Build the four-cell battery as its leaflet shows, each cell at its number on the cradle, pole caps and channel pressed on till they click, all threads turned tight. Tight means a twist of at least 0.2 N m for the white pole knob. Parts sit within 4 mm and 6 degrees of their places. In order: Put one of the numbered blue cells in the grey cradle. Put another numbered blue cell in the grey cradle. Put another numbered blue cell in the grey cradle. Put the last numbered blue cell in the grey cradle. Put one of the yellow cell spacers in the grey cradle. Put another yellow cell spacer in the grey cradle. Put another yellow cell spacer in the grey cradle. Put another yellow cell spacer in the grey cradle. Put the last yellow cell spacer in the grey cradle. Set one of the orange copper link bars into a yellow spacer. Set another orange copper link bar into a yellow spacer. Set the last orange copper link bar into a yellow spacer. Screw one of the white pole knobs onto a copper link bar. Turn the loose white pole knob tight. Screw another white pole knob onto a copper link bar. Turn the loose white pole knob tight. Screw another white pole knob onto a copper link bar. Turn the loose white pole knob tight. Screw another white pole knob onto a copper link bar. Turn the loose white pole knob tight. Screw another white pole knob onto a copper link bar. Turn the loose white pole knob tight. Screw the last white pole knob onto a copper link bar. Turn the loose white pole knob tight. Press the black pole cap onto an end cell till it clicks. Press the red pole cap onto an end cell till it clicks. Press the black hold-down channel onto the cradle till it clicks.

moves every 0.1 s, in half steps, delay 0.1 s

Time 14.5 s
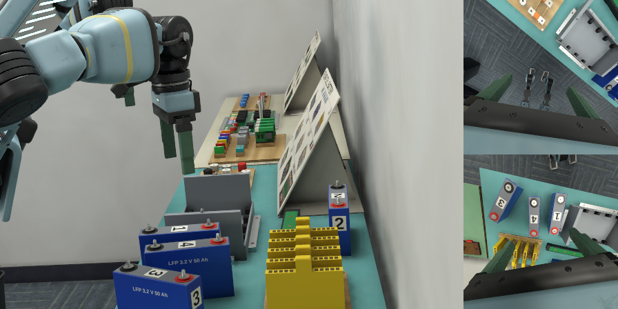C515 R472579554500600501469499595110e420528496 L437567652500600499531500405110e394531714

hold
R500496500 L500496500e506506501
R500486500e494482501 L500486500e515512502
R500472500e492466505 L498472499e521510501
R498458499501500498500e491456504 L498458499501500498500e519500495
R497448501e490450505 L498448499e516490493
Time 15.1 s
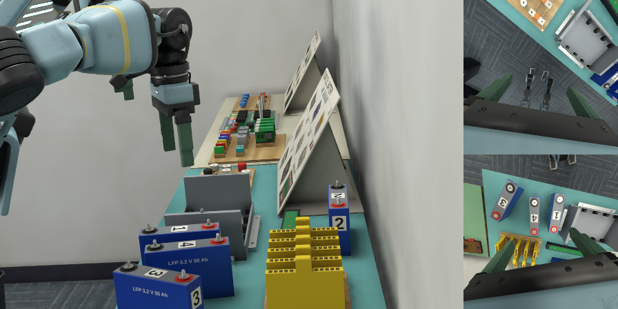C515 R472575554500600501469499595110e420525496 L436562652500600499531499405110e396533714

R498448499e491450506 L498450499e511482493
R500456500e494452506 L500456500e506478494
R500458500e495454504 L500458500e503474495
R500458500e493454503 L500458500e501472494
R498456499e493452503 L498456499501500498500e501470494
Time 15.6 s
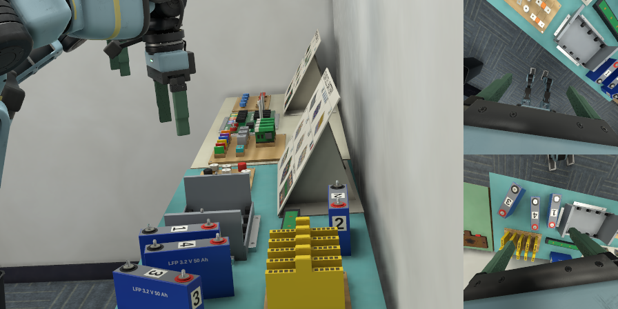C515 R472561554501600501469499595110e417512497 L436549652501600500531500405110e399528712

R498456499e493450503 L498456499e499468494
R500456500501500498500e492448505 L500458500e496466495
R500456500e492448505 L500458500e495466492
R500456500e492448505 L500456500e495466492
R500456500e493446507 L500456500e491464492
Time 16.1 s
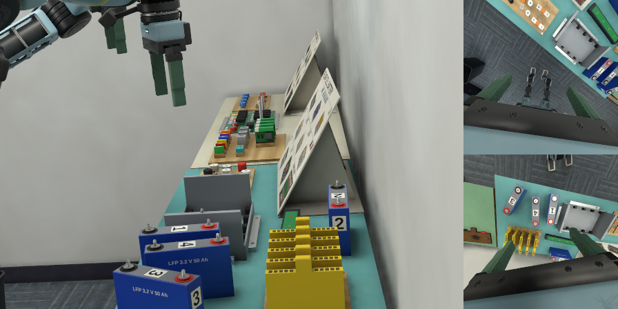C515 R472549554502600502469499595110e415498498 L436537652502600500531500405110e398519710

R500462500e495448509 L500462500e488464493
R502468501e496450510 L502468501e485464493
R502480501499500502500e498454511 L504480500499500502500e484468495
R504496500498500503500e504474509 L506496501
R504506500 L503506502499500502500
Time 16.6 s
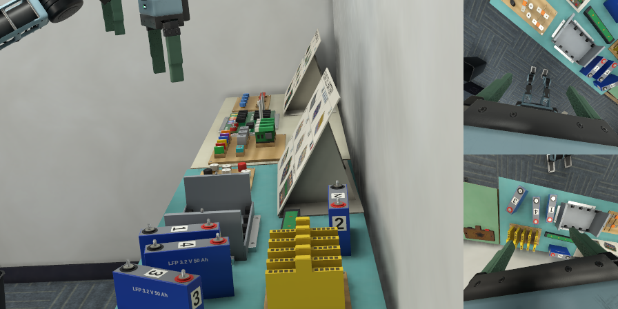C515 R472541554501600501469499595110e414484501 L436528652501600500531500405110e395509708

hold
L500496500500500500500
hold
hold
B503501497
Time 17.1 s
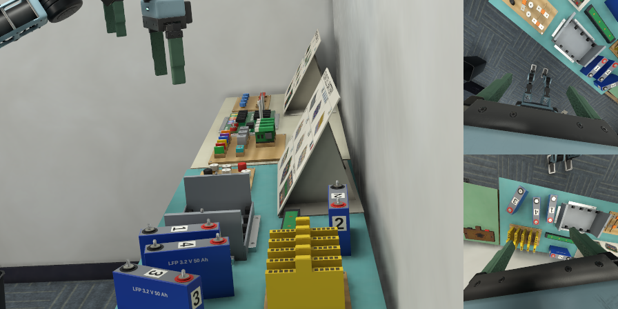C515 R472542554500600501469499595110e415484502 L437530652500600499531499405110e395509708

B513502488
B528504474
B542506462
B552507453
B558507447
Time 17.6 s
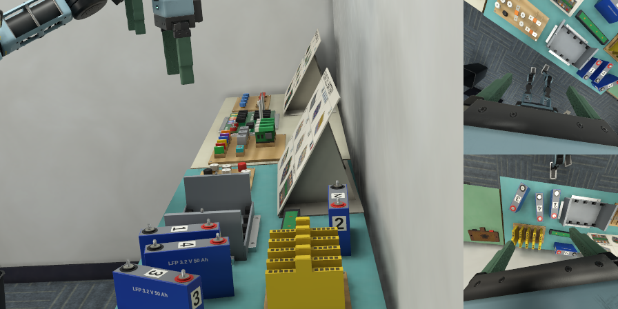C515 R479542549500600501477499597110e417484501 L452529649500600500523499403110e411509708

B560507444
B558507446
B552506452
B542505461
B529504473
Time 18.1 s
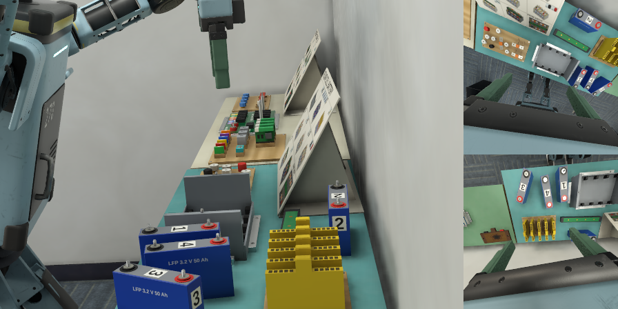C515 R495542535500600501496499600110e424484500 L488530639500600499504499400110e459509704

B515502486
hold
hold
hold
hold
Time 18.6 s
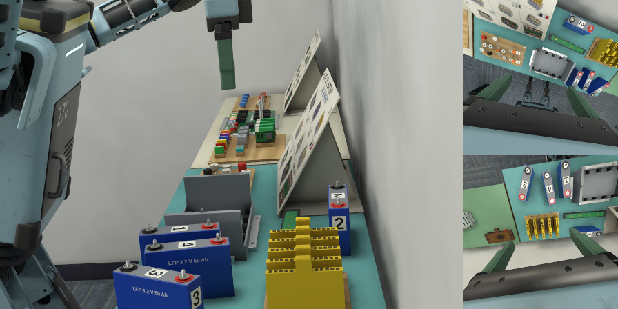C515 R496541531500600501500499600110e426484499 L493529635500600500500500400110e472509701

hold
hold
hold
hold
L500500500
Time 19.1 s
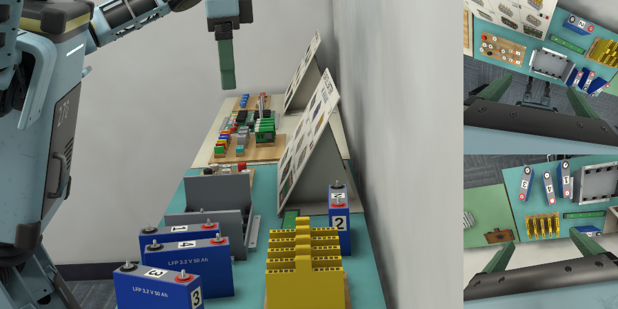C515 R497542531500600501500499600110e426484499 L494529635500600499500499400110e471509701

R500500496
R496498491500504500500
R492494483500506500500
R487492475501506498500
R485492472499508497500
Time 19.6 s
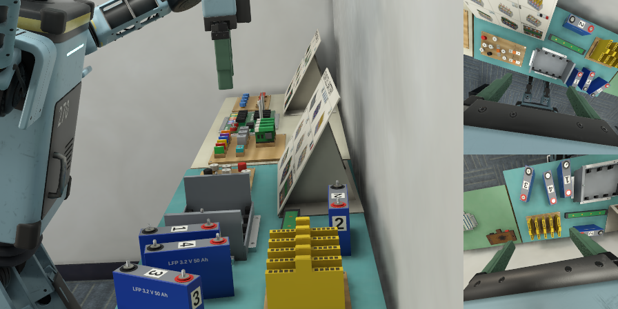C515 R496541529500600501503499600110e424484498 L494530635500600499500499400110e471509701

R480492467499510497500e471500487
R477492460501512498500e464502485
R474492458501514498500e463508480
R471494456503514499500e463514477
R469494455503514499500e458516477
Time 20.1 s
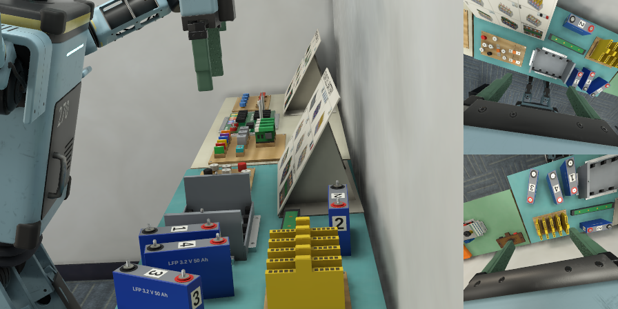C515 R490539519503600501514499599110e416486493 L494529636500600499500499400110e472509701

R465502455504516500500e457522474
R462502455506516499500e453526473
R461504457506516499500e453530473
R460512461506516501500e458538472
R463514465509514501500e460540473
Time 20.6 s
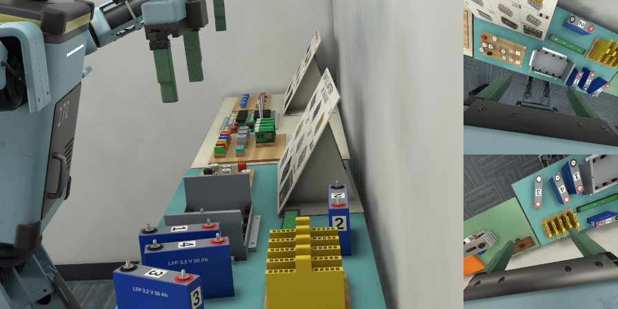C515 R480539506504600506528493596110e404492486 L494530635500600499500499400110e472509701

R464522471511512502500
R466526479511512502500
R469528486511510502500
R474530493511506502500e480558479
R478532501510504504500e489560479
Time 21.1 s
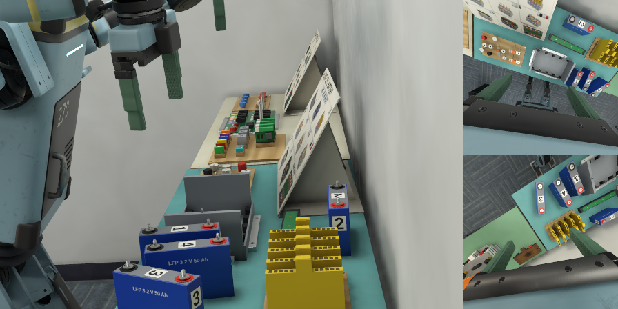C515 R471545500505599515538484591110e394505479 L494529635500600499500499400110e471509701

R483534508511502505500e497562482
R489532514510498504500e502558485
R494532522510496504500e513562487
R498526529508494502500e522558490
R504526535507492504500e530552493
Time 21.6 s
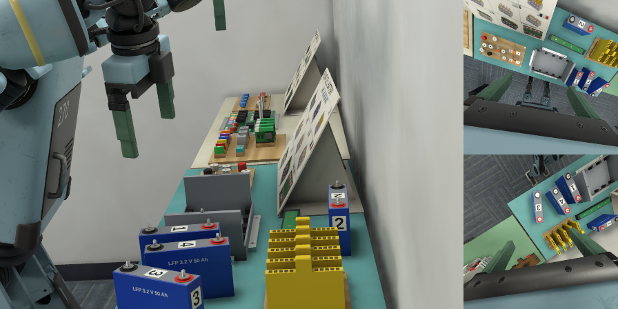C515 R467554504502597525539476589110e394522474 L494529635500600499500499400110e471509701

R507520537505490503500e538548495
R509516539502488501500
R512512542500486500500e545540499
R512506545498486499500e547530503
R515502544496486500500e548520506
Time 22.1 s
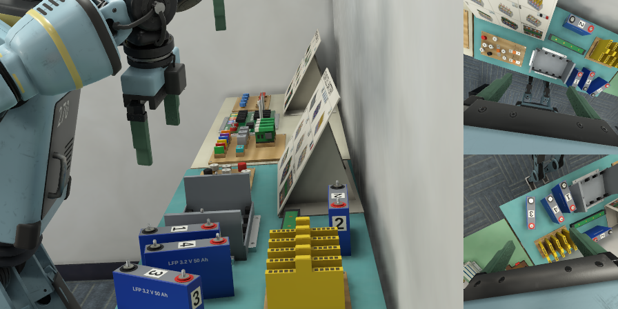C515 R470559514497596527529475592110e404534474 L494529635500600500500500400110e471509701

R515500544494486499500e553516509
R514494542492486498500e552510511
R511494540491486499500e549504512
R510488537490486496500e545492514
R511490535490486496500e544494513
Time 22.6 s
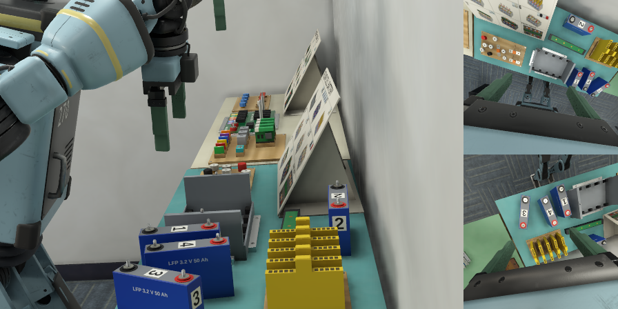C515 R473558526495598520517481597110e417538476 L494529635500600500500500400110e471509701

R509490531488488497500e541490514
R508488529488490497500e540486515
R508484526489490495500e532484513
R506490520489492495500e529484513
R506488518489492495500e524486510
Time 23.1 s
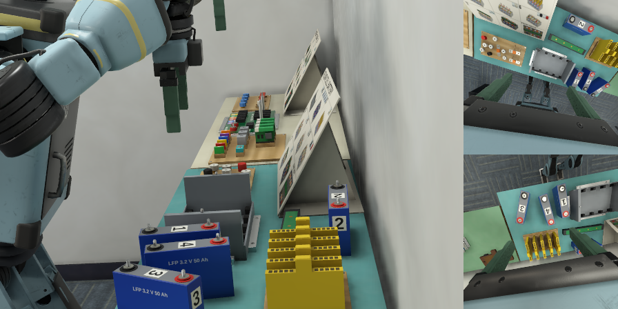C515 R475555534496600509506491599110e428535480 L494530635500600500500500400110e471509701

R503488514490494496500e521486511
R502490513492496498500e516488508
R503492511495496497500e514488508
R502494508495496497500
hold
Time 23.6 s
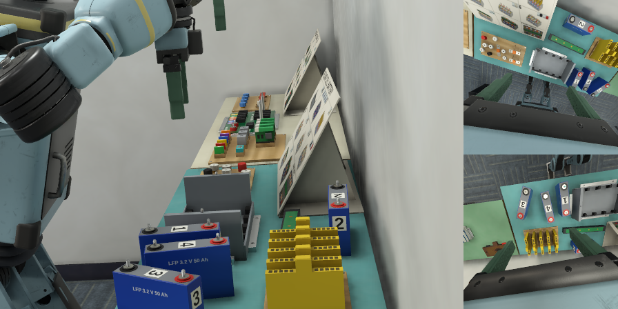C515 R476552537500600501500499600110e433531483 L494529635500600500500500400110e471509701

hold
R502500501
hold
hold
hold
R493508493500506500500e484494492 L498500515e494494517
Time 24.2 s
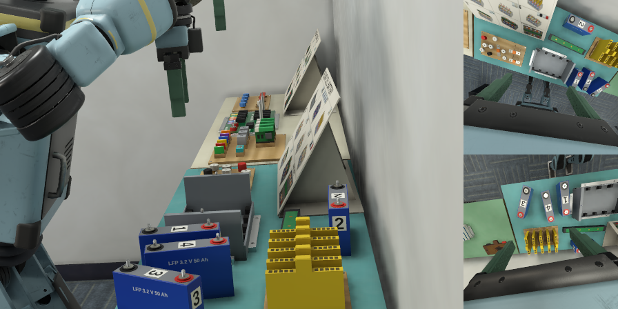C515 R476552538500600500500500600110e434531483 L494529635500600500500500400110e471509701

R486522484500514500500e467492485 L494504532e483484539
R480554476500520500500e449508476 L488528554e472486568
R474586470500526500500 L485556570e463490587
R471604468502528501500 L484574579e457498593
R472602469502528501500 L485574578e458512587
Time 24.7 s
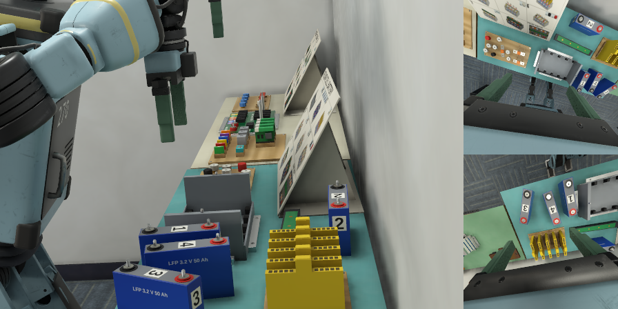C515 R472563533500600500514500599110e424532478 L492536646500600500500500400110e466506715

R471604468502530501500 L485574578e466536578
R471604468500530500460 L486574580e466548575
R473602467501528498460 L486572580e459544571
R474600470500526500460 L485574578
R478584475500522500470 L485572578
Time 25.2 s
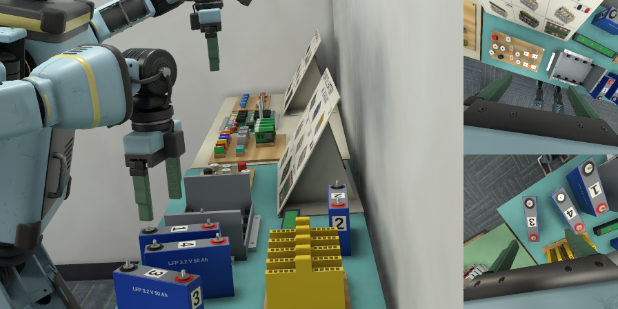C515 R465591524499600501540499591086e406537474 L488556668500600499500499400110e455515737

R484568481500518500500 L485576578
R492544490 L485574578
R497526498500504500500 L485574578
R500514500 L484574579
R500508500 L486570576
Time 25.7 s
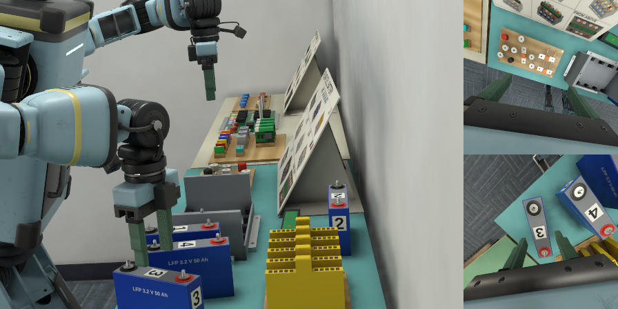C515 R461607520499600501552499585056e401537473 L484576689500600499500499400110e440528752

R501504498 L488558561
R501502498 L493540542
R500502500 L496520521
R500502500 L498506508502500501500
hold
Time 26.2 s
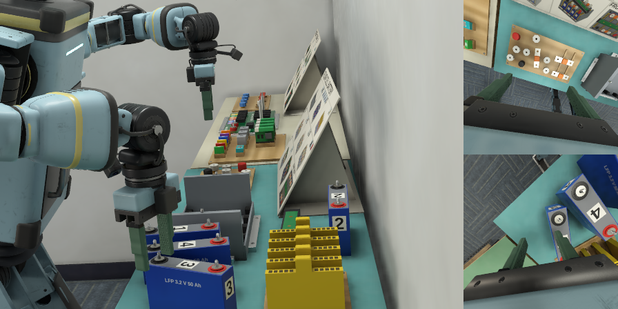C515 R461609520499600501552500585056e402537473 L481589703500600499500499400110e428534759

hold
hold
R524500510501498498500
R548500520501494498500
R559498527500494500500
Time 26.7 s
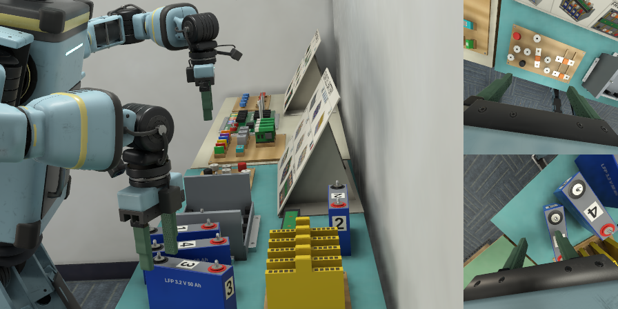C515 R464609521500600501551499586056e403538474 L481589703500600500500500400110e428534759

R554500524500494500500
R531516514
R509534505 L500500500
R500544500
R500542500500502500500
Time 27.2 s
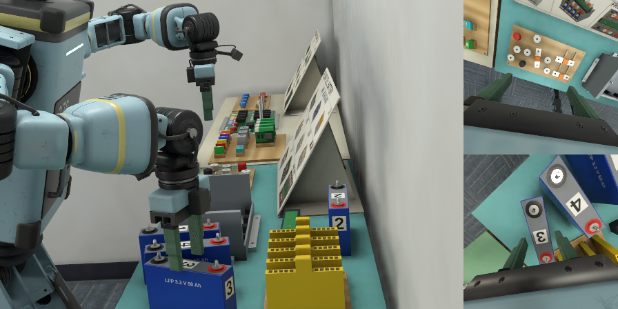C515 R473614525500600501548499588056e415543476 L481589703500600500500500400110e428534759

R500530500
R499518502
R500510500
hold
R500502500
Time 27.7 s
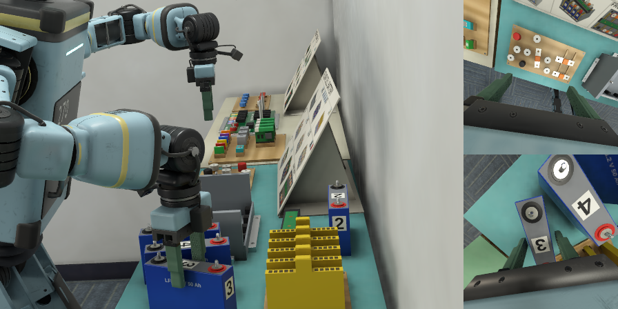C515 R473620525500600501549499587056e416545476 L481589703500600500500500400110e428534759

R500502500500500500473
hold
hold
hold
R500496500
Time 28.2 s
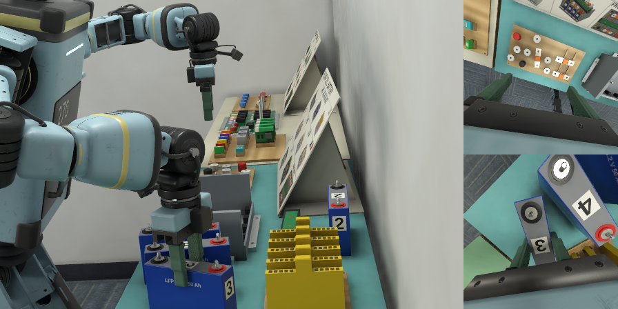C515 R473620525500600501549499587039e417545476 L481589703500600500500500400110e428534759

R500476500
R498448499
R502414501
R501386503
R499380502
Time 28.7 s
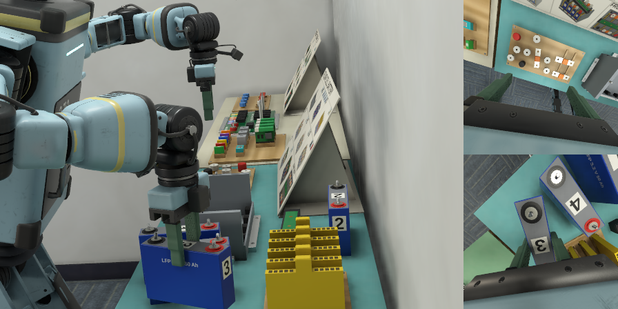C515 R473608525499600502549499587039e415543476 L481589703500600500500500400110e428534759

R500388507
R503414533499496497500
R507442565499490497500
R510470591500486500500e580504526
R512486603500486500500e591506532
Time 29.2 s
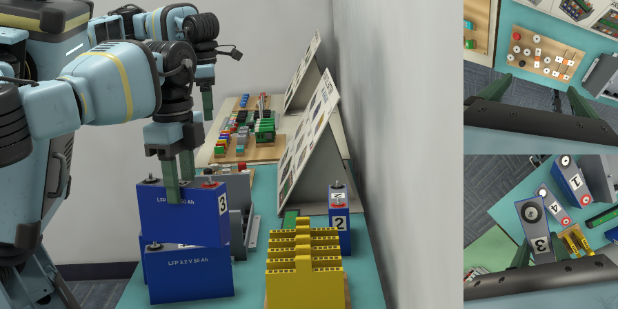C515 R473587534500600501545499589039e420539477 L481589703500600500500500400110e428534759

R509494607498486499500e595508544 Le501492503
R509494607498484499500e599510554
R509492607501484498500e595508563
R509496607503486499500e589508569
R509494607500486500500e587504577
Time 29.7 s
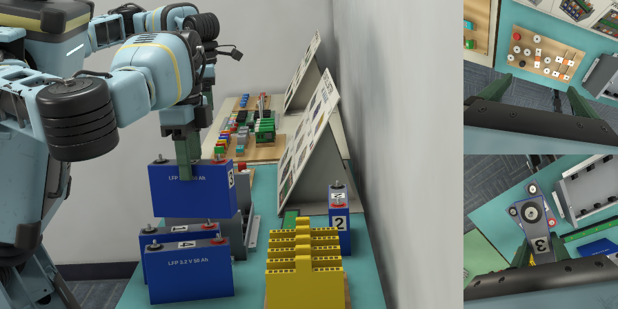C515 R476587563500600501532499595039e445542490 L481589703500600500500500400110e428533759

R509494607500484500500e581502585
R508498606500484500500e573502587
R508504606501486498500e565504589
R507520599501486498500e553514586
R508540590500488500500e540524581
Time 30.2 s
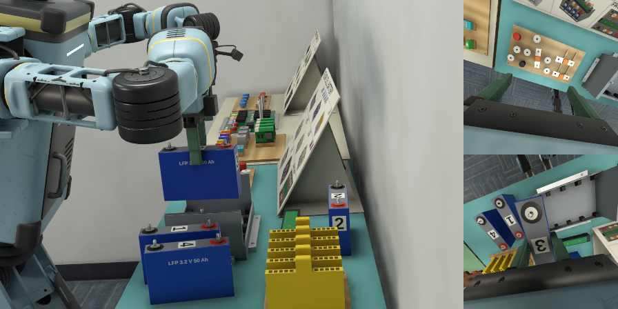C515 R478588592500600501519499598039e466544513 L481589703500600500500500400110e428533759

R506562574500490500500e526534568
R505570557500492500500e515538552
R501560536500494500500e506534532
R502542520e501524517
R500526507e500514504
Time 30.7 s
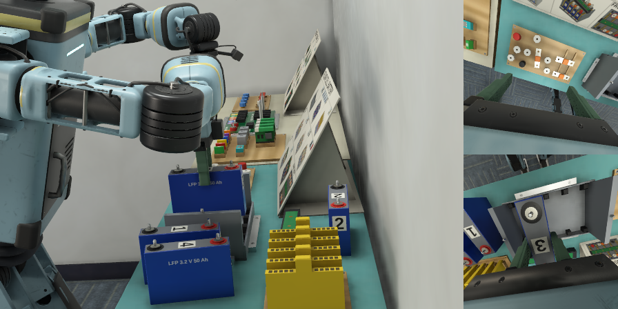C515 R480606608500600501511499599039e473553530 L481589703500600500500500400110e428533759

R499514502e500508500
R498504499e499502497
R501498498e499498497
Re499498497
R500496500
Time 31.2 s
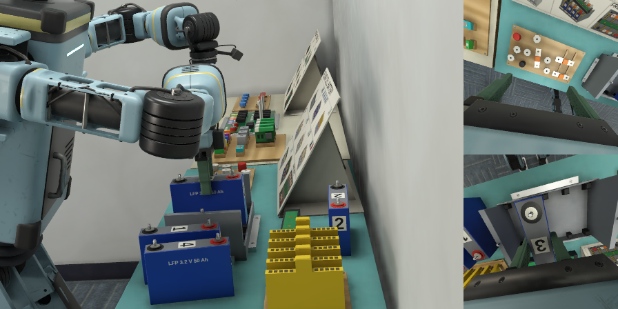C515 R480610608500600501511499599039e472555531 L481589703500600500500500400110e428533759

hold
hold
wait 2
R497506501501498503500
R496518502
R496526502501500503500
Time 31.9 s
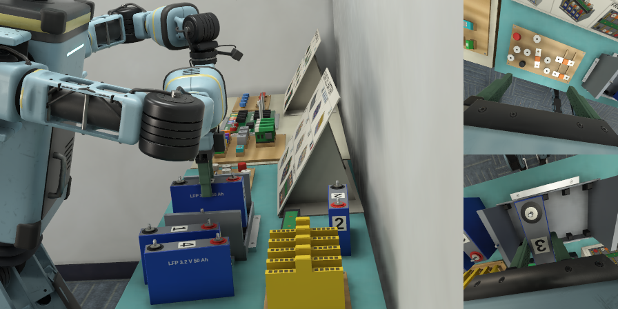C515 R480612608499600501511499599039e472556531 L481589703500600500500500400110e428533759

R499524502
R500524500
R500520500
R500508500
R500498500
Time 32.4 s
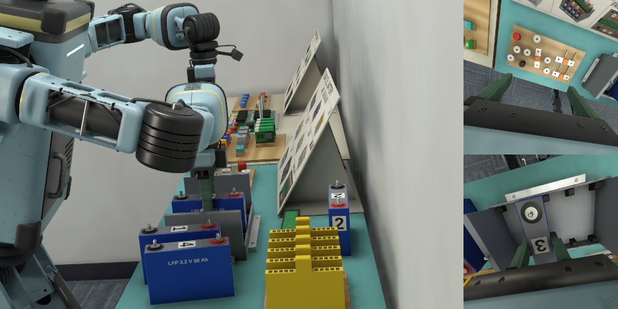C515 R479619609499600501511499599039e471561532 L481589703500600500500500400110e428533759

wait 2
R500502500500500500510
R500502500500500500507
hold
R498496499
R501474498500498500500e506480499
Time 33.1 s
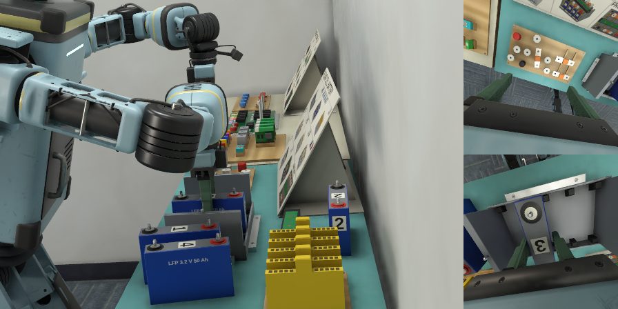C515 R480619609499600502511499599046e471561532 L481589703500600500500500400110e428533759

R508450498500494500500e510466499
R529436495500480500500e511456497
R554436489499462502500
R577452482498448499500
R590474480500438500510
